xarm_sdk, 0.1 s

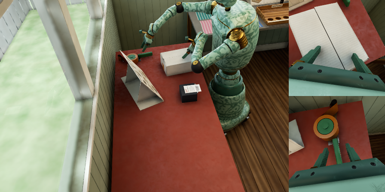R 711 -235 96, 55 5 -84, 9 -100 0, 55. L 368 -38 123, 49 -31 -81, -54 -84 0, 100. Base. Camera 720 1659 1353, 2 -72 -70, -99 8 -11
right.set_servo_cartesian([710.7, -235.2, 96.4, 179.8, -33.3, 5.5])
right.set_gripper_position(427)
left.set_servo_cartesian([367.6, -37.8, 122.8, -180.0, -35.8, -32.5])
left.set_gripper_position(774)
base.move(0.0, 0.0, 0.0)

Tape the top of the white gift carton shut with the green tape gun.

right.set_servo_cartesian([717.7, -232.5, 76.2, 179.8, -33.3, 5.6])
right.set_gripper_position(396)
left.set_servo_cartesian([367.0, -37.1, 116.9, -180.0, -35.4, -32.6])
